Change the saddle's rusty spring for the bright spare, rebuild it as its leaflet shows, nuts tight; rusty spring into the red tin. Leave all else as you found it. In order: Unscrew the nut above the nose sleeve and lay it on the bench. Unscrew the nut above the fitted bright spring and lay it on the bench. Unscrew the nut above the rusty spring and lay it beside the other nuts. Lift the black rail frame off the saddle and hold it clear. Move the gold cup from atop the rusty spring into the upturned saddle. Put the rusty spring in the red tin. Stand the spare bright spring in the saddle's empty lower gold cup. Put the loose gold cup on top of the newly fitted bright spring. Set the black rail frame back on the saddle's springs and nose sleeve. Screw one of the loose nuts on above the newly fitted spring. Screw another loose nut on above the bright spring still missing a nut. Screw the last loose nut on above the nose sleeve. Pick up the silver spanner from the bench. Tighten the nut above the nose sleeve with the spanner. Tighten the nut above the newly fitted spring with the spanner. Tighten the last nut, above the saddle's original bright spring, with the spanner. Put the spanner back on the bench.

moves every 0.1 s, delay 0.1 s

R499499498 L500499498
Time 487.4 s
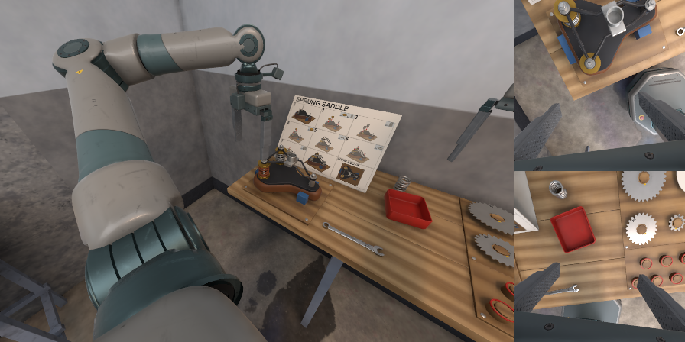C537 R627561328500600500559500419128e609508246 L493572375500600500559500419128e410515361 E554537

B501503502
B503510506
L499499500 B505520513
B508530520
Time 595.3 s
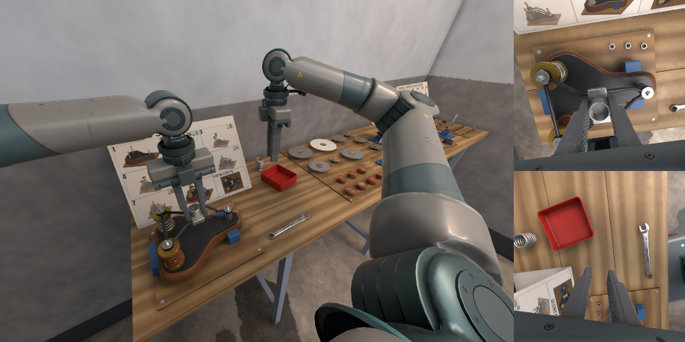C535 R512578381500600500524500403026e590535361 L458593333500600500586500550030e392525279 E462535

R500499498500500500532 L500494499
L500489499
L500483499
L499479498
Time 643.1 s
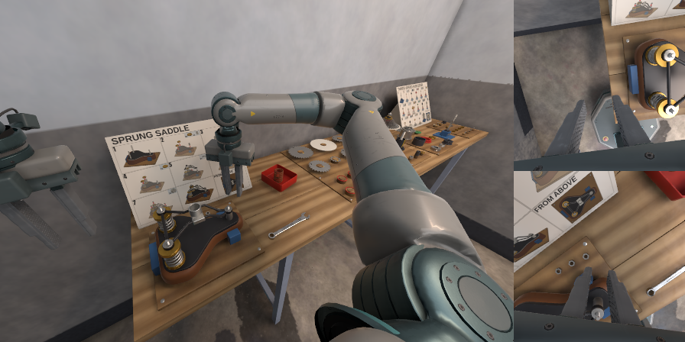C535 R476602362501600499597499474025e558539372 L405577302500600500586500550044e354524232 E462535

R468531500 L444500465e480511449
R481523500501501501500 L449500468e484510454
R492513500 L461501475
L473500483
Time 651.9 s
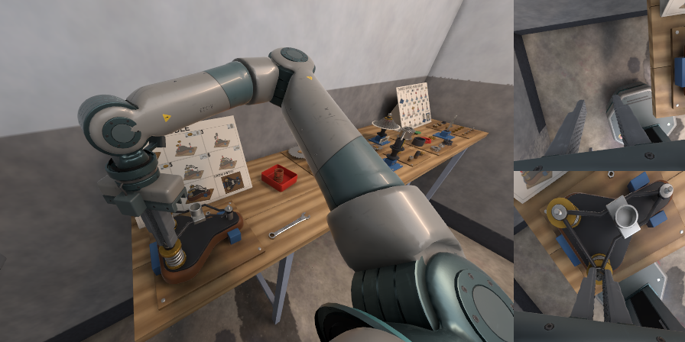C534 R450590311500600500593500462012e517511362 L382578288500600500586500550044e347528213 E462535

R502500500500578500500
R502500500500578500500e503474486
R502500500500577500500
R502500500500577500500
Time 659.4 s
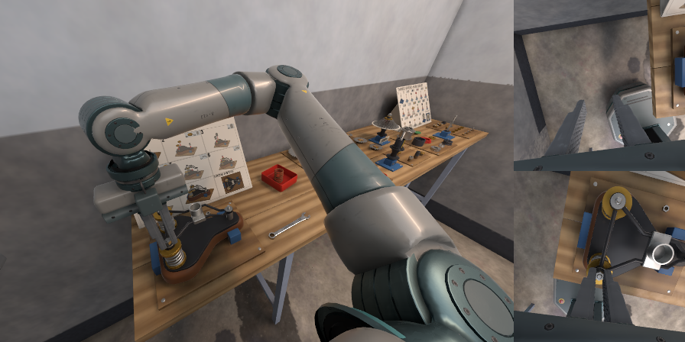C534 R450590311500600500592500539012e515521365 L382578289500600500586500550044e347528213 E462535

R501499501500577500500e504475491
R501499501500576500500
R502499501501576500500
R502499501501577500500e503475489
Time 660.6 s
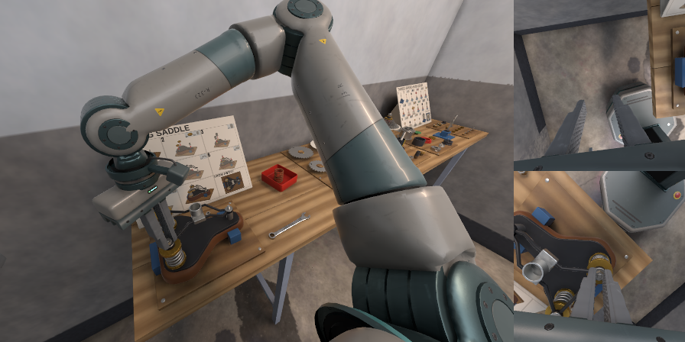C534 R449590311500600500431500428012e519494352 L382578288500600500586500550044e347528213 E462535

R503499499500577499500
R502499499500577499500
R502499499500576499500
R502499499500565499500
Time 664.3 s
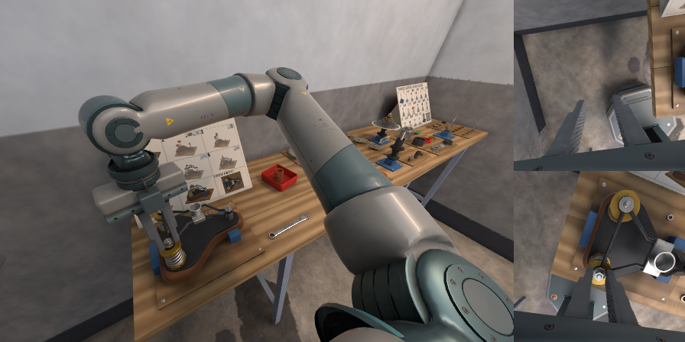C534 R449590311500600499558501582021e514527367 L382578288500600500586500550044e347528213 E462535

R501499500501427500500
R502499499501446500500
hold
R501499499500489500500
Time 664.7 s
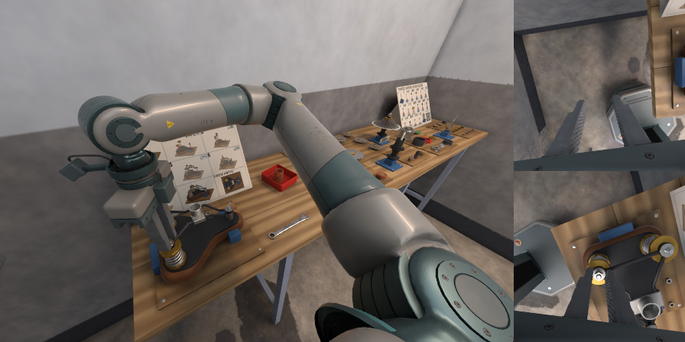C534 R450590311500600500486500599021e512532368 L382578288500600500586500550044e347528213 E462535

hold
hold
hold
R501500500500500500479
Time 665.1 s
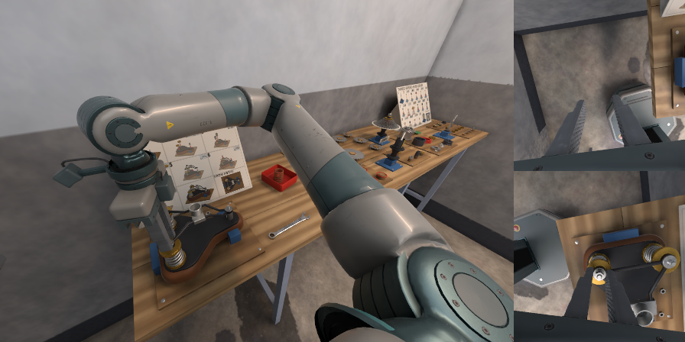C534 R450590311500600500481500598021e512532368 L382578288500600500586500550044e347528213 E462535

hold
hold
hold
R501499500500511500500
R501500500500534500500e504490499
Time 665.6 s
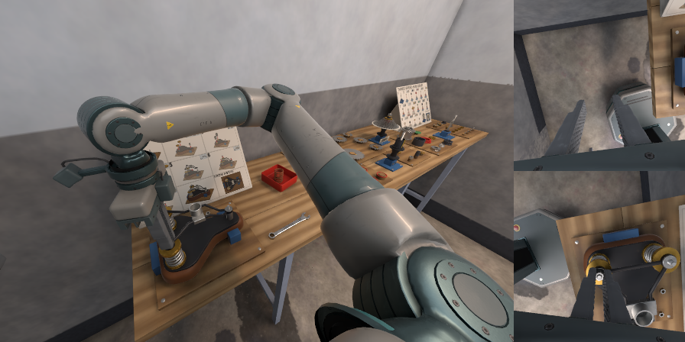C534 R449590311500600500481500598012e512532368 L382578288500600500586500550044e347528213 E462535

R501500500500556500500
R501500500500570500500
R501500500500575500500e506480496
R501500500500576500500
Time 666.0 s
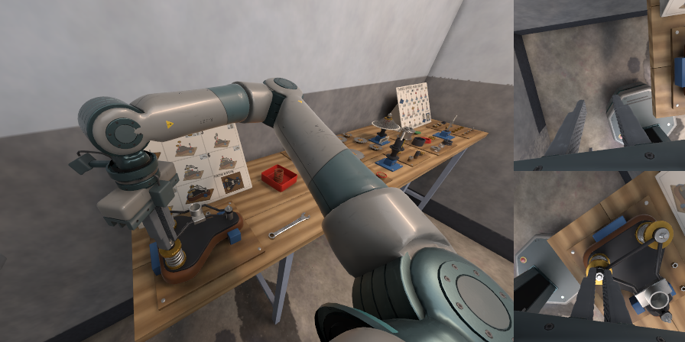C534 R449591311500600499541501591012e514527367 L382578289500600500586500550044e347528213 E462535

R501500500500576500500
R501500500501576500500e504478493
R501500500501576500500
R501500500500576500500e504475491
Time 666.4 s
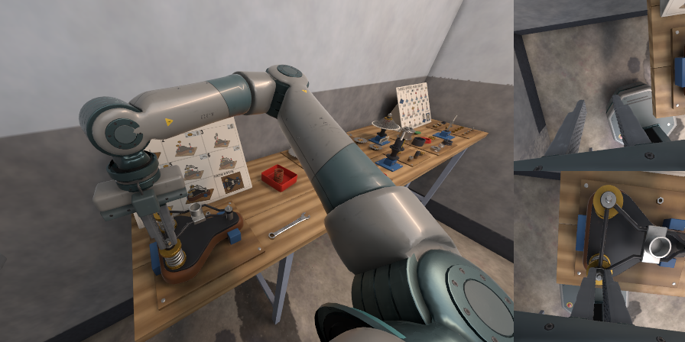C534 R449590311500600500599500516012e515519365 L382578289500600500586500550044e347528213 E462535

R501500500500575500500
R501500500500575500500
R501500500501575500500e503476490
R501500500501576500500
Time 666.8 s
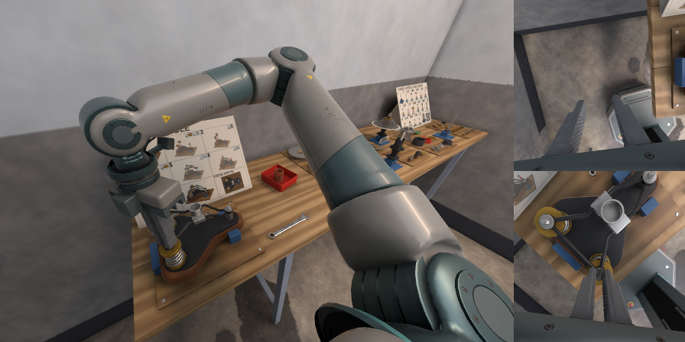C534 R449591311500600500576500436012e517511362 L382578289500600500586500550044e347528213 E462535

R502500500501576500500e502473486
R502500500501576500500
R502500500500576500500e502473485
R502500500500576500500
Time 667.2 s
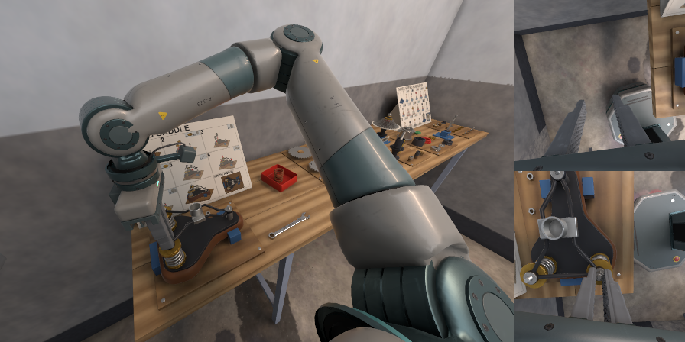C534 R449590311500600500510500401012e518502357 L382578289500600500586500550044e347528213 E462535

R502500500500576500500
R502500500500575500500e499472479
R502500500500575499500
R502500499500576499500
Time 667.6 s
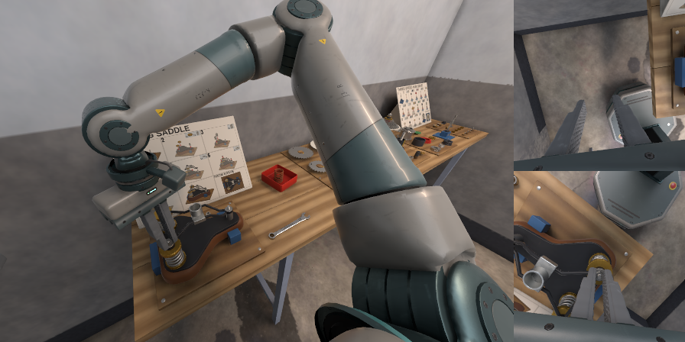C534 R449591311500600499423499436012e519493351 L382578288500600500586500550044e347528213 E462535

R502500499500576499500
R502500499500576499500e495469470
R502500499500565499500
R501500500500542499500
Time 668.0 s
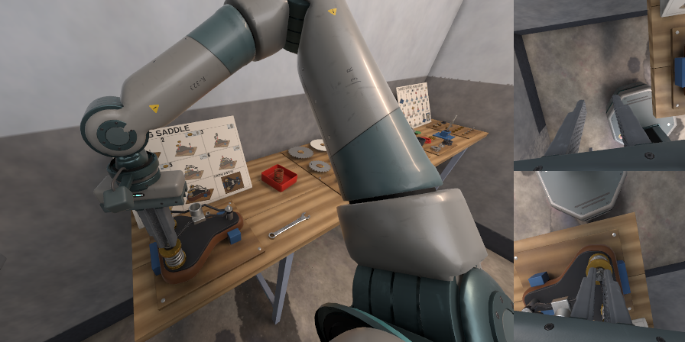C534 R449591311500600499400500507012e518482342 L382578288500600500586500550044e347528213 E462535

hold
hold
hold
hold
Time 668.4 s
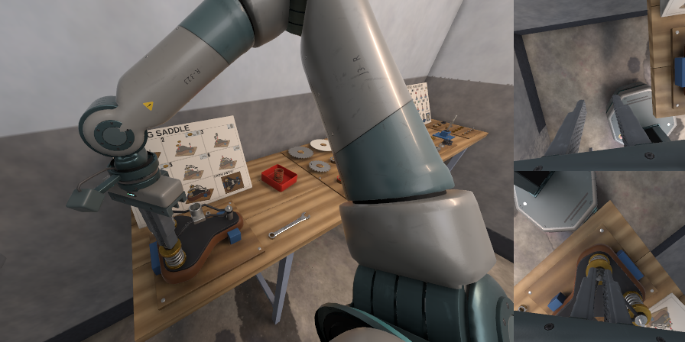C534 R449591311500600499405500532012e518480339 L382578289500600500586500550044e347528213 E462535

R501500500500500500510
R501500500500500500509
hold
R502499499
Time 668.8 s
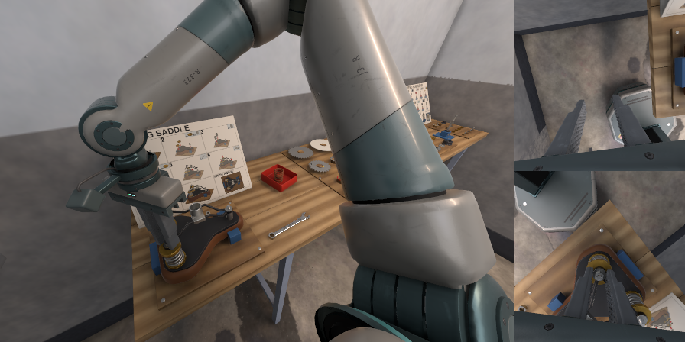C534 R449591311500600499405500533021e518480339 L382578289500600500586500550044e347528213 E462535

R502499499501489500500
R502499499501467500500
R501499499500446500500
R501499500500433500500
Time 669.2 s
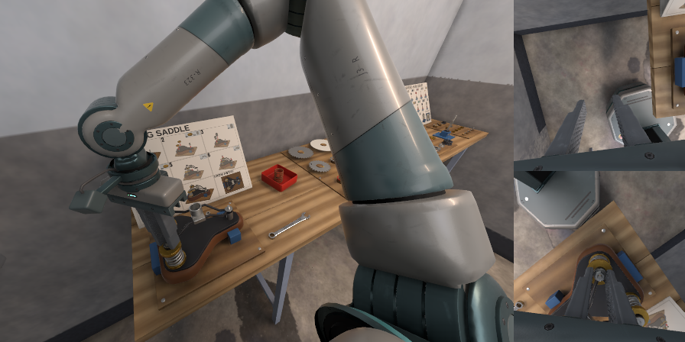C534 R450591311500600500401500513021e518484343 L382578289500600500586500550044e347528213 E462535

R501499501500429500500
R501500500500428500500e499531525
R501500499500428500500
R501500499500428500500
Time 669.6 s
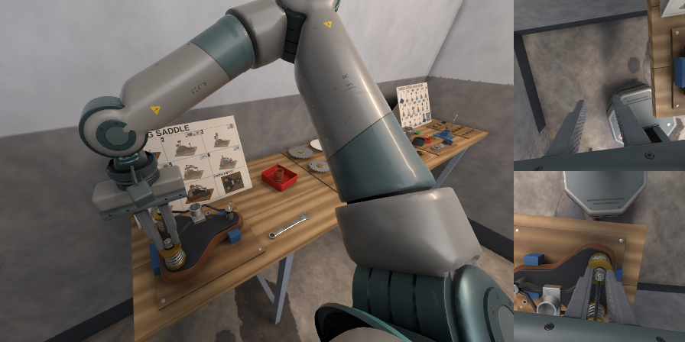C534 R450591311500600500429500430021e518494351 L382578288500600500586500550044e347528213 E462535

R501499500500427500500e498529519
R501499500500427500500
R501499500500427500500
R501500499500428500500e497527515
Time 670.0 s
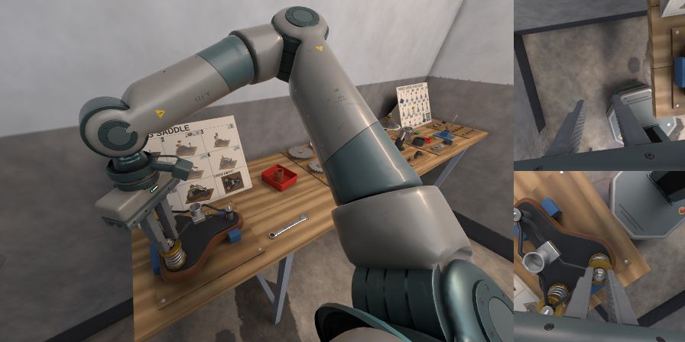C534 R449590311500600500505500400021e517503357 L382578288500600500586500550044e347528213 E462535

R501500499500428500500
R501500500500427500500
R501499500500427500500e497526512
R501500500500427500500
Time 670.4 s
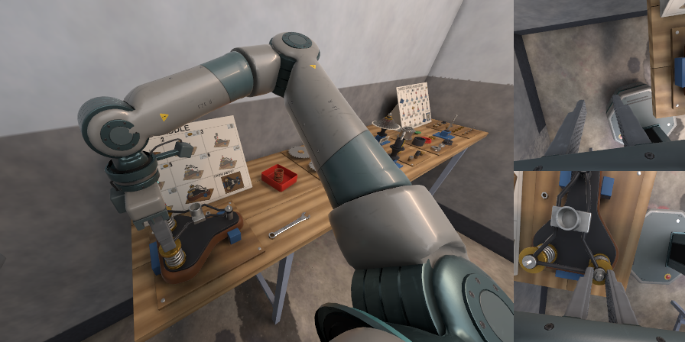C534 R449590311500600500578500437021e517512362 L382578288500600500586500550044e347528213 E462535

R501500500500428500500e496523509
R501500499500428500500
R501499499500427500500
R501499499500427500500e495523507
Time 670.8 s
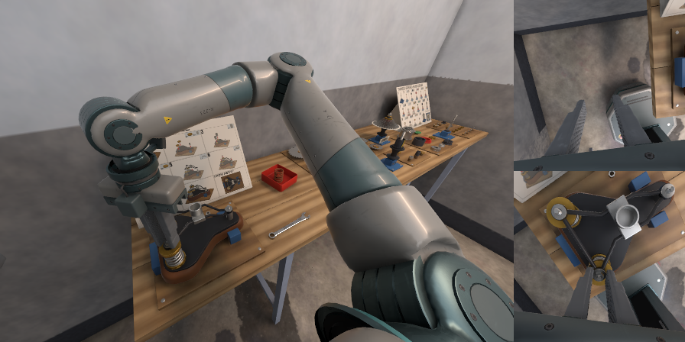C534 R449591311499600500599501515021e515520365 L382578288500600500586500550044e347528213 E462535

R501499499500438500500
R501499500500460500500
hold
hold
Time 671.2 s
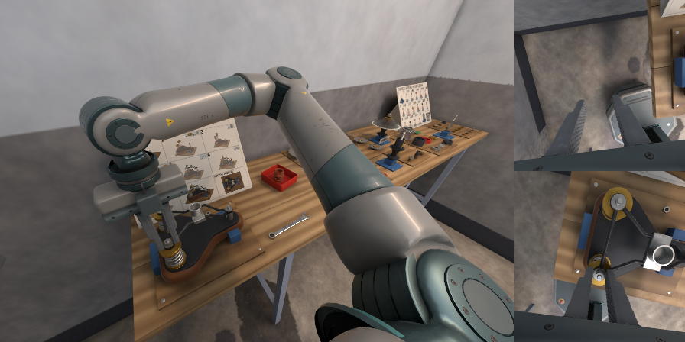C534 R449591311500600500577501564021e515524366 L382578288500600500586500550044e347528213 E462535

R501500499
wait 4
R501499499
hold
hold
R501499499500499500479
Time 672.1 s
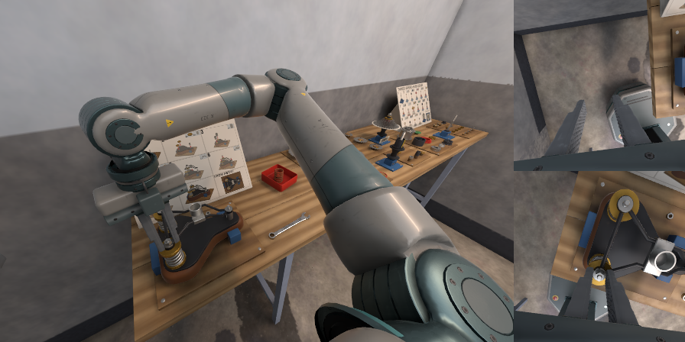C534 R449591311500600500576501565021e514524366 L382578288500600500586500550044e347528213 E462535

hold
hold
hold
R501500499500511500500
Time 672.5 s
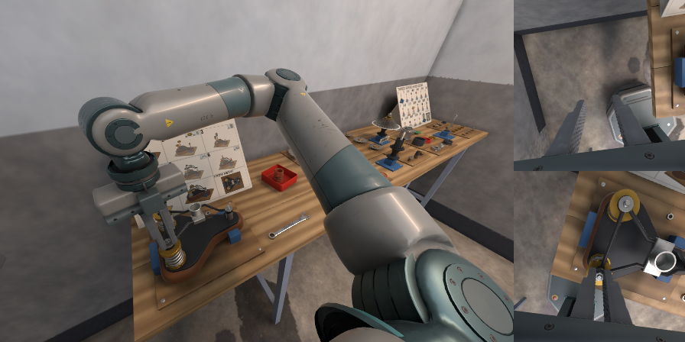C534 R449591311500600500575500566012e514524366 L382578288500600500586500550044e347528213 E462535

R501500499500533500500
R501500499500556500500e503483495
R501499499500570500500
R501499499500575500500
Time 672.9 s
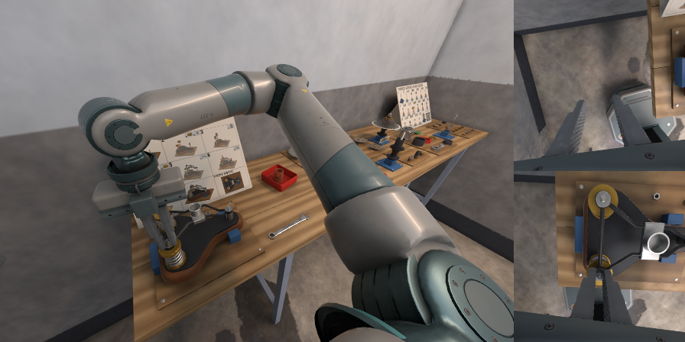C534 R449591311500600500598500521012e515520365 L382578288500600500586500550044e347528213 E462535

R501499499500577500500e503477491
R501499499500578500500
R501499499500578500500e503474489
R501499499500578500500
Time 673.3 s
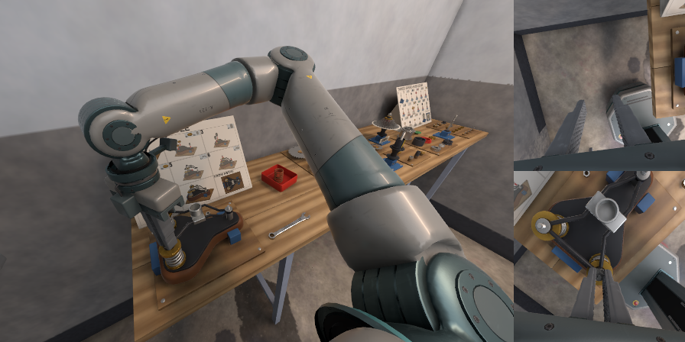C534 R449591311500600500571500429012e516512362 L382578288500600500586500550044e347528213 E462535

R501499499500578500500e502474487
R501499499500578500500
R501499499500578500500e502473485
R501499499500578500500
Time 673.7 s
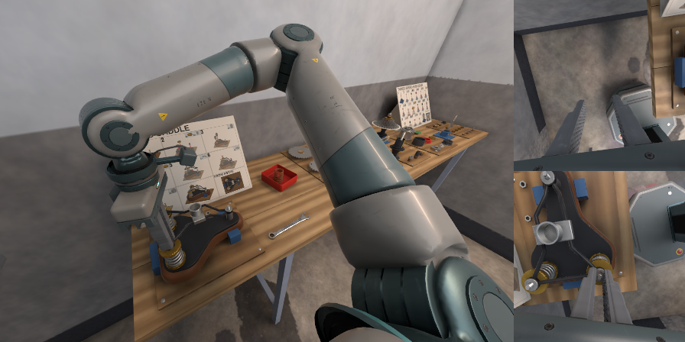C534 R449591311500600500489500401012e517503357 L382578288500600500586500550044e347528213 E462535

R501499499500578500500e501471481
R501499499500578500500
R501500499500578500500
R501500499500578500500e498470476
